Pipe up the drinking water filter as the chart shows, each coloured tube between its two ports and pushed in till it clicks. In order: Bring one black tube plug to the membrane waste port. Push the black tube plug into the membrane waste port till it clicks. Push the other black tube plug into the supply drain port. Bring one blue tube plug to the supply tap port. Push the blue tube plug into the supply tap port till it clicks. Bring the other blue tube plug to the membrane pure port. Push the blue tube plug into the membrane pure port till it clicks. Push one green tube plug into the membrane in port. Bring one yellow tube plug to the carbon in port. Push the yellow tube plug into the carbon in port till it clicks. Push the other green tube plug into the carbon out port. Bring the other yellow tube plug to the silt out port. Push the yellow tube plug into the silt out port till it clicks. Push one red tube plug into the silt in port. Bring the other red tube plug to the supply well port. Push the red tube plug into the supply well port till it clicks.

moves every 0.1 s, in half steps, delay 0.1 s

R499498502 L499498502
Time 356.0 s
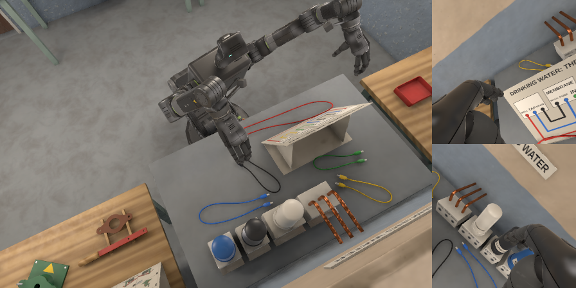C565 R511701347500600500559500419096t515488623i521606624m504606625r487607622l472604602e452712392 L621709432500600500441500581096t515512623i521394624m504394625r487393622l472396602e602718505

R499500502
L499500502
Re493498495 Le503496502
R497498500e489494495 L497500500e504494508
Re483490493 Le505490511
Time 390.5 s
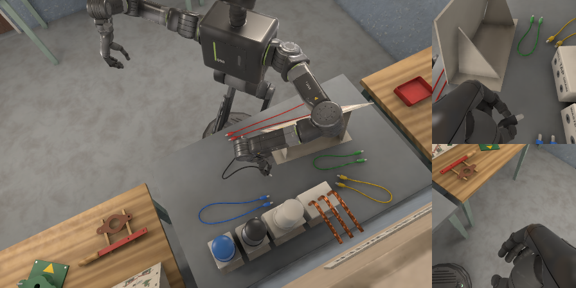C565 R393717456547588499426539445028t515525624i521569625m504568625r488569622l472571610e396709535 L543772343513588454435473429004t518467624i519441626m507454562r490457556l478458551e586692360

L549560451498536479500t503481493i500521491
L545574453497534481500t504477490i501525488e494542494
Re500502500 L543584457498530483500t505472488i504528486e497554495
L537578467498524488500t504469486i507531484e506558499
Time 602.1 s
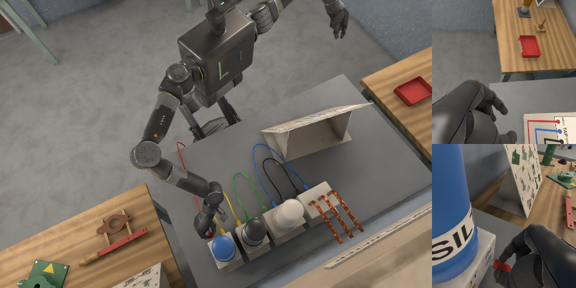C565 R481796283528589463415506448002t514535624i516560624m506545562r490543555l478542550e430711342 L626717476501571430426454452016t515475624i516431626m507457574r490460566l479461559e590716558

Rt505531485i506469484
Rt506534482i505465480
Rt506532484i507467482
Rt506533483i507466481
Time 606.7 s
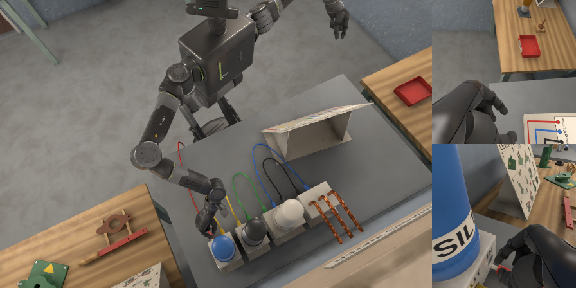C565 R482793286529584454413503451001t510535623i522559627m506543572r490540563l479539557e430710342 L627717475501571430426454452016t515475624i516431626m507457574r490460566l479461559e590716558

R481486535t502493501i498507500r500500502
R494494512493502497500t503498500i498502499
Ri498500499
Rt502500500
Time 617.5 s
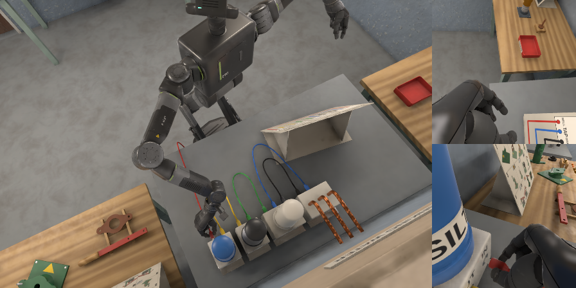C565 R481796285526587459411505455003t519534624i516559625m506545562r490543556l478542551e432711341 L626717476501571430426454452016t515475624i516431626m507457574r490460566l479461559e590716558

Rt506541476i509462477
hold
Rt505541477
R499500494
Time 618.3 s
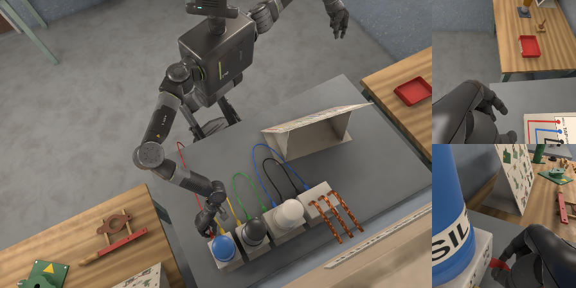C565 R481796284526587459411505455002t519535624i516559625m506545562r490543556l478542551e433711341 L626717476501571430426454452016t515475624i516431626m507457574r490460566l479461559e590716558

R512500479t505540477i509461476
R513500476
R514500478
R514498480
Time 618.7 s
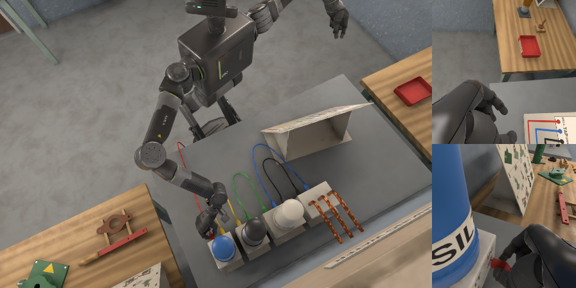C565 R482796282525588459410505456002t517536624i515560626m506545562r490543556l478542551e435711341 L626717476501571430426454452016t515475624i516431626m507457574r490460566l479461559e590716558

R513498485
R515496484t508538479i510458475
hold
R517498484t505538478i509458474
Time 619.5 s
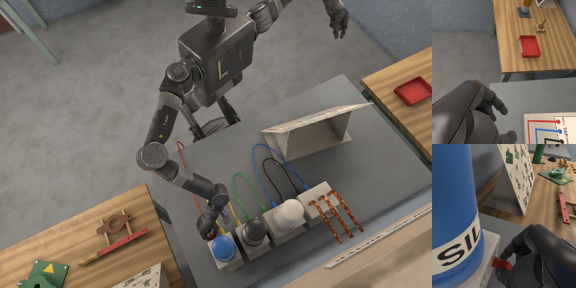C565 R483796282525588459410505457001t514538623i515563626m506545562r490543556l478542551e436711340 L626717476501571430426454452016t515475624i516431626m507457574r490460566l479461559e590716558

R494500499
R492500502
hold
hold
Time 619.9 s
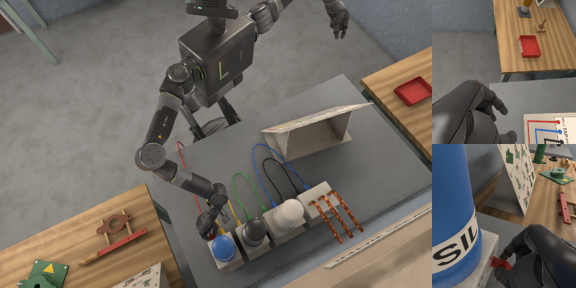C565 R482796282526587459411505456001t516538623i516562625m506545562r490543556l478542551e434711341 L627717475501571430426454452016t515475624i516431626m507457574r490460566l479461559e590716558

hold
Rt502526488i505470487
Rt500506498i501492498
Rt500499500i500501500
Ri499502500
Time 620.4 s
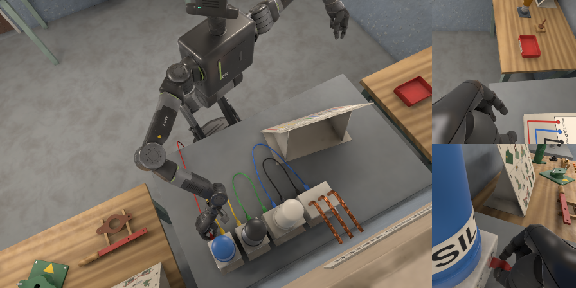C565 R482796282526587459411505456003t516535623i516562626m506545562r490543556l478542551e434711341 L627717475501571430426454452016t515475624i516431626m507457574r490460566l479461559e590716558

Rt500500499i500503500
Rt500500499i500503500
Rt500493500i500506500m500500502r500499502l500499501
Rt499491501i500504500m500499506r500498506l501497503
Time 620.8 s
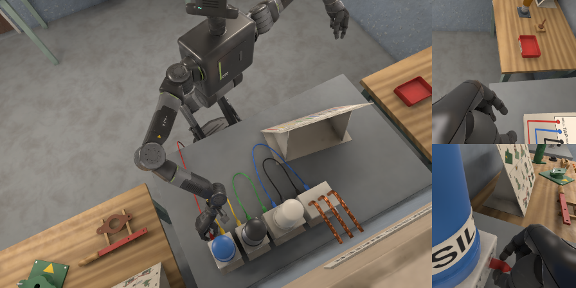C565 R481796282526587459411505456008t516532623i516566626m506545562r490543556l478542551e434711341 L626717475501571430426454452016t515475624i516431626m507457574r490460566l479461559e590716558

Rt498492501i499502500m500500507r500499504l501499504
Rt499497501m500500506r501497504l501499503
R502492500m500500503r500498504l501499505
R500474502t500501500m500500502r500499505
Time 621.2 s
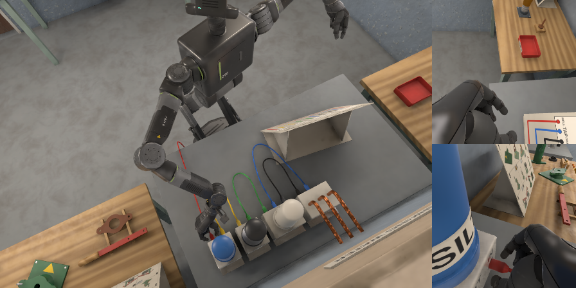C565 R481796282526587459410505456017t515524624i515569626m507544570r490540562l478540555e434711341 L626717475501571430426454452016t515475624i516431626m507457574r490460566l479461559e590716558

R495450507m500500502l500500504
R490428519500498500500m500500502
R484412528502494498500m500500502
R481400535501488496500m500500502
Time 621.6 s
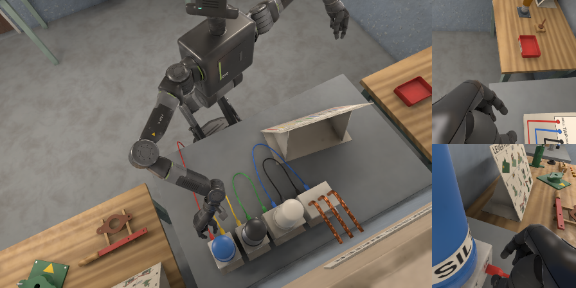C565 R480786284526587459411505455016t515525624i515569626m507544572r490540566l478539559e429708342 L626717475501571430426454452016t515475624i516431626m507457574r490460566l479461559e590716558

R480394539503486493500
R479394544503484493500m500500502
R480396548503482495500
R481396550503480495500
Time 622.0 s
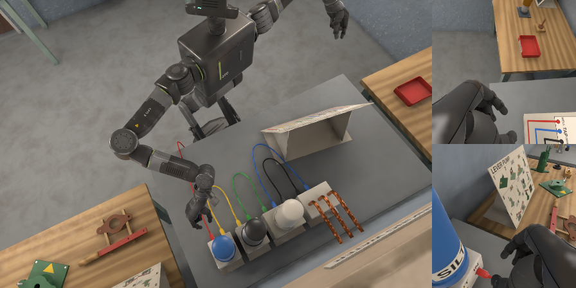C565 R476766293533587463416510447016t515525624i515569626m507544574r490540566l478539560e413704350 L626717475501571430426454452016t515475624i516431626m507457574r490460566l479461559e590716558

R481396552505478493500
R479398554505478493500
R478402556505478493500
R479404560505478493500
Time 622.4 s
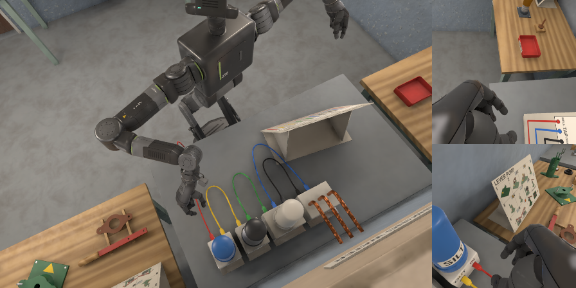C565 R472746304542586470425514436016t515525624i515569626m507544574r490540566l478539560e400705361 L626717476501571430426454452016t515475624i516431626m507457574r490460566l479461559e590716558

R477406563506476492500e466530547
R478408565507474494500
R477412569507474494500
R474420574508474492500
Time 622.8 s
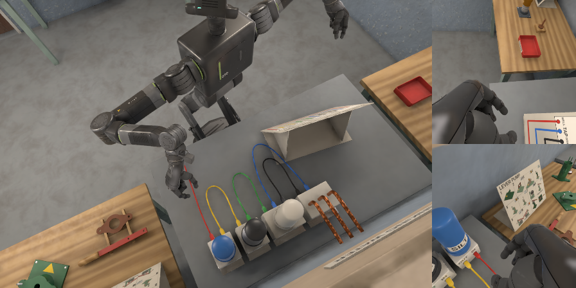C565 R468728317550585480437520425016t515525624i515569626m507544574r490540566l478539560e392710371 L626717476501571430426454452016t515475624i516431626m507457574r490460566l479461559e590716558

R472432576508474492500
R476452565509478494500e489528523
R482472547507482496500e493526516
R493488522
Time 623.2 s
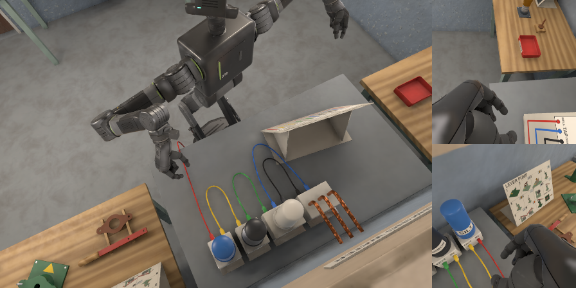C565 R463716331556583492450526417016t515525624i515569626m507544574r490540566l478539560e389715377 L626716476501571430426454452016t515475624i516431626m507457574r490460566l479461559e590716558

hold
hold
hold
hold
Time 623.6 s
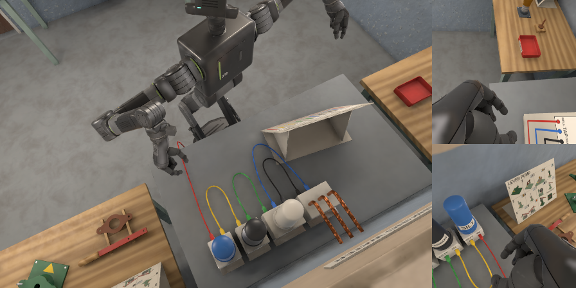C565 R462715333556583495452527416016t515525624i515569626m507544574r490540566l478539560e389717377 L626717475501571430426454452016t515475624i516431626m507457574r490460566l479461559e590716558

hold
B500500499
B499499494
B497498487
B496497478
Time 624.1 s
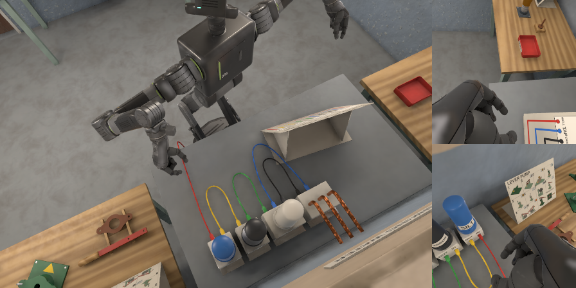C565 R461715333556583494452527417016t515525624i515569626m507544574r490540566l478539560e388717378 L626717475501571430425454452016t515475624i516431626m507457574r490460566l479461559e591716558

B494496469
B493495460
B491494453
B490493446
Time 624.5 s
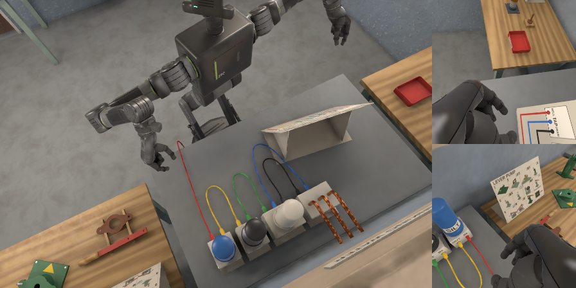C565 R448715338555583490445527421016t515525624i515569626m507544574r490540566l478539560e379717389 L624717465495571430422454459016t515475624i516431626m507457574r490460566l479461559e596716550

B489492440
B488492433
B487491429
B486490424
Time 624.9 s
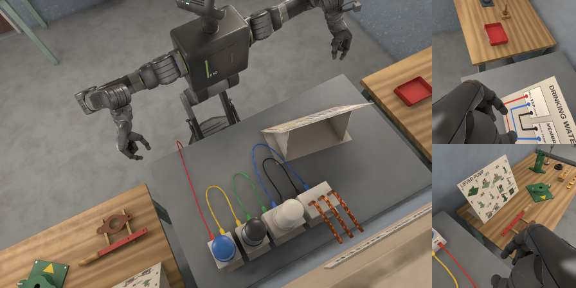C565 R423715350553583480432527432016t515525624i515569626m507544574r490540566l478539560e364717411 L618717444483571432416454473016t515475624i516431626m507457574r490460566l479461559e605716534

B485490421
B484490418
B484490416
B484490415
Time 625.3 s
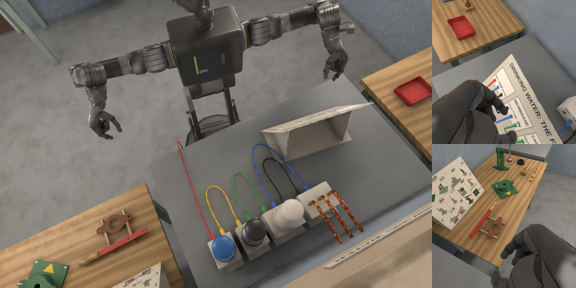C565 R393715372547582469418527449016t515525624i515569626m507544574r490540566l478539560e349717446 L605717419468571438412454493016t515475624i516431626m507457574r490460566l479461559e613716509

B484490415
B484489416
B485489417
B485490421
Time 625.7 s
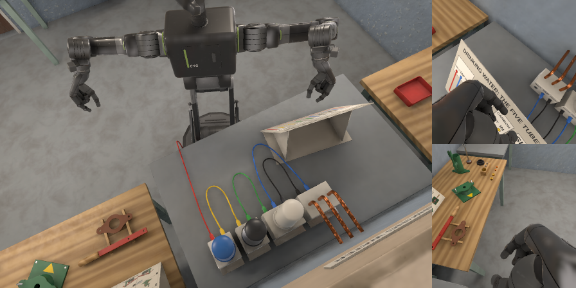C565 R367715404538582458408527471016t515525624i515569626m507544574r490540566l478539560e343717486 L584717397453571448413454515016t515475624i516431626m507457574r490460566l479461559e614716482

B485491423
B487491429
B488492433
B489492440
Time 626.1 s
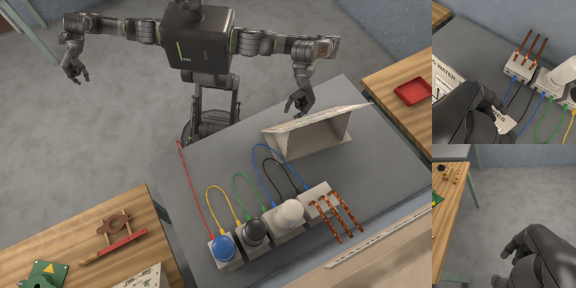C565 R351715437527582450404527492016t515525624i515569626m507544574r490540566l478539560e347717522 L561716381443571459418454534016t515475624i516431626m507457574r490460566l479461559e609716457

R499500496500500500500 B490493446
B491494453
B493495461
B495496470
